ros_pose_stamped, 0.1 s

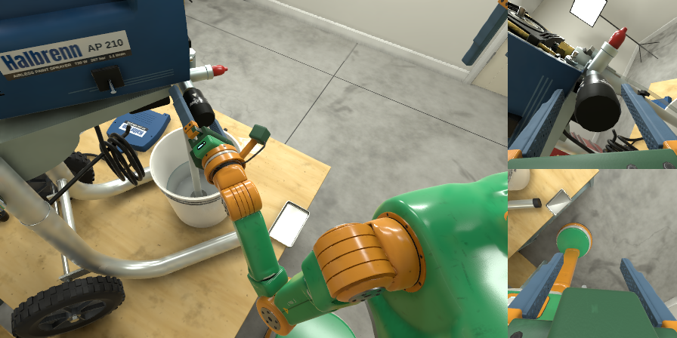R 336 -181 718, 0 0 -100, 0 -100 0, 80. L 442 326 593, 98 20 1, 13 -61 -78, 80. Camera -13 345 1023, 54 -19 -82, -24 -97 6
right_pose: {position: {x: 0.3359, y: -0.1812, z: 0.7183}, orientation: {x: -1.000, y: 0.000, z: 0.000, w: 0.000}}
right_gripper: {position: 0.0800}
left_pose: {position: {x: 0.4422, y: 0.3256, z: 0.5930}, orientation: {x: -0.660, y: 0.242, z: -0.606, w: 0.372}}
left_gripper: {position: 0.0800}

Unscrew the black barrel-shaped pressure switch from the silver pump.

right_pose: {position: {x: 0.3365, y: -0.1810, z: 0.7180}, orientation: {x: -1.000, y: 0.000, z: 0.000, w: 0.000}}
left_pose: {position: {x: 0.4426, y: 0.3258, z: 0.5926}, orientation: {x: -0.594, y: 0.381, z: -0.503, w: 0.499}}
